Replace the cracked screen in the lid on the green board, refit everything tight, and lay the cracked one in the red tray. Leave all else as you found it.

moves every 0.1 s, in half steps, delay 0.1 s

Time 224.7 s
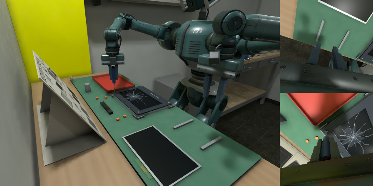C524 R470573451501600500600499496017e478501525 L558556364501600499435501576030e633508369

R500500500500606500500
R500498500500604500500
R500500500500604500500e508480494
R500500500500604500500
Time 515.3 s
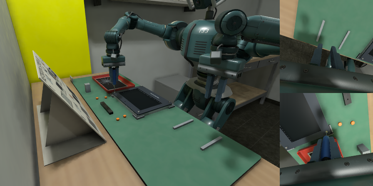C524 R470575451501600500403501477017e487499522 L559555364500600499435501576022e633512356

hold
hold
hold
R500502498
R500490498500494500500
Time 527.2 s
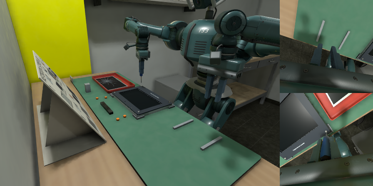C524 R506570475501600500481500598018e486506548 L559555363500600499435501576022e633512356

R500520498
R500522498
R500522498
R500518500
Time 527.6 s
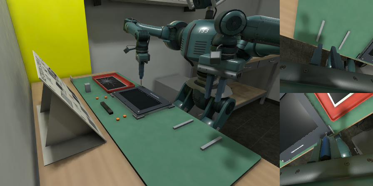C524 R506574474501600500480500598018e485508547 L559555364500600499435501576022e633512356

hold
hold
hold
R502518502500542498500
R504518502500586498500
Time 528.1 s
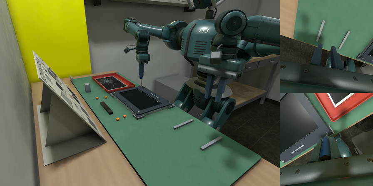C524 R505574474500600500484500599018e485509547 L559555364500600499435501576022e633512356

R504516502500602498500e500498500
R506516500498604498500e500498502
R504516500498606498500e500502502
R502516498498606498500e500500500
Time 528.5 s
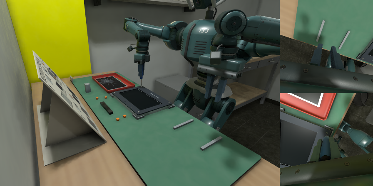C524 R506574475500600501547499588017e486507546 L559555364500600499435501576022e633512356

R502516498496604498500
R502516498496604498500
R500516498498606498500
R498516498498606498500e500500500
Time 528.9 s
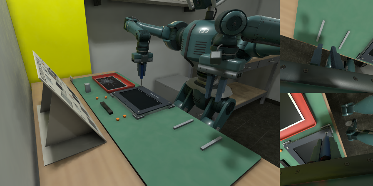C524 R506574474501600500596499529017e486506546 L559555364500600499435501576022e633512356

R498516500498606500500e502496498
R498516500498606502500e500498500
R498516500500604500500e500500498
R498516500500604500500
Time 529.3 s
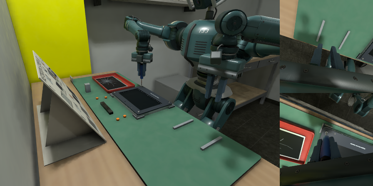C524 R506574474501600500583499445017e486504546 L559555364500600499435501576022e633512356

R498516500500606500500
R498516500500606500500
R500516500500606500500e500496498
R500516502500606500500e502494496
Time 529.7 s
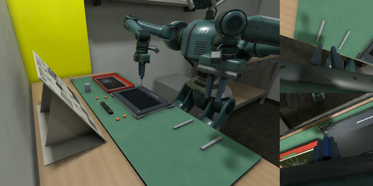C524 R506574474501600500530500405017e486504546 L559555364500600499435501576022e633512356

R500516502500604500500
R500516500500604500500
R500516500500606500500
R500516500500600500500
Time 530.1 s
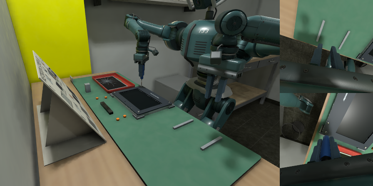C524 R506574474500600500446500416017e487502546 L559555364500600499435501576022e633512356

R500516500500562498500e500498498
R500516500498522498500
hold
hold
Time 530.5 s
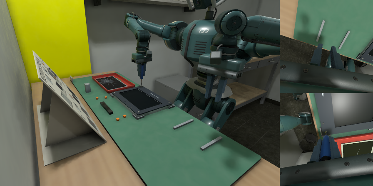C524 R506574474501600500419501441017e487501545 L559555364500600499435501576022e633512356

R500502500
R500492500500494498500
R500488500500456500500
R500492500500418500500
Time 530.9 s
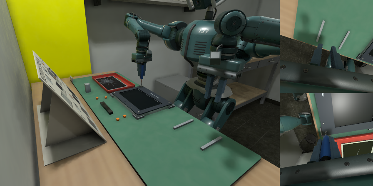C524 R506574474501600500420501440017e487501546 L558556363500600499435501576022e633512356

R500500500500400500500
R498500500500396500500e498506500
R500500500500394500500
R502500500500396500500
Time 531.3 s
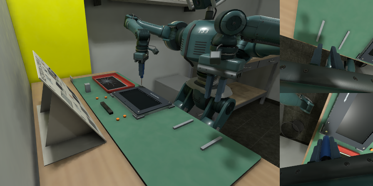C524 R506573474501600500477500403017e487503546 L558555363500600499435501576022e633512356

R500500500500396500500
R500500502500396500500e500504502
R500500500500396500500
R500500500498396500500
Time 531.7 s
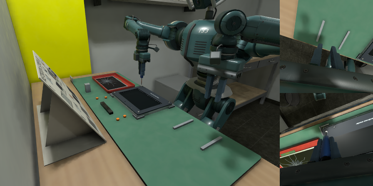C524 R506573474501600500552500415017e486504547 L558555363500600499435501576022e633512356

R500500500500396500500
R500500502500396500500e500504498
R500500500500394500500
R500500500500396500500
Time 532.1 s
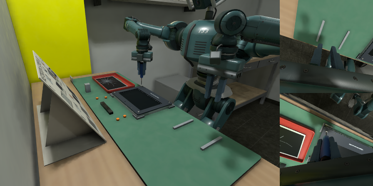C524 R506573474501600500597499477017e486506547 L558555363500600499435501576022e633512356

R500502500500396500500e498508502
R500500500500396500500
R500500500500396500500
R500500500500394500500e500504498
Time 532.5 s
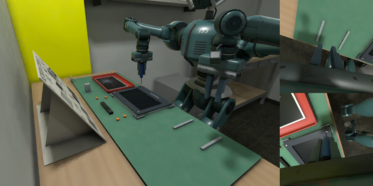C524 R506573474501600500580499560017e486508547 L558555363500600499435501576022e633512356

R500500500500394500500
R502500500500396500500
R500500500500396500500e500504498
R500500500500396500500
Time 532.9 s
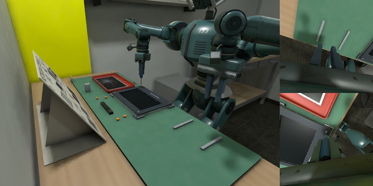C524 R506573474501600500513500599017e485509547 L559555363500600499435501576022e633512356

R500500500500396500500
R500502500500402500500
R500512500502438500500
R500520500502486500500
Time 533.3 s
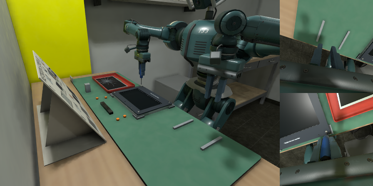C524 R506573474501600500449501586017e485511547 L558555363500600499435501576022e633512356

R500514500500540500500e500498498
R498512500498582500500e502494500
R498512498498602500500
R498510498500608500500
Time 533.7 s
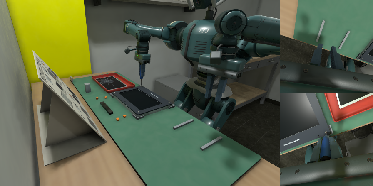C524 R506574475501600500477500597017e485510547 L559555364500600499435501576022e633512356

R498510500500608500500
R498510500498606500500e502498500
R498510500498608502500e500498504
R498510500500608502500e500498498
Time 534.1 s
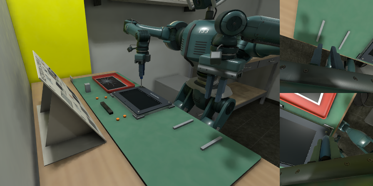C524 R506574474501600500553499585017e485510547 L559555364500600499435501576022e633512356

R498510500500606500500e500496500
R498510500500606500500e500496500
R498510500500608500500e500498500
R498510500500608500500e500498500
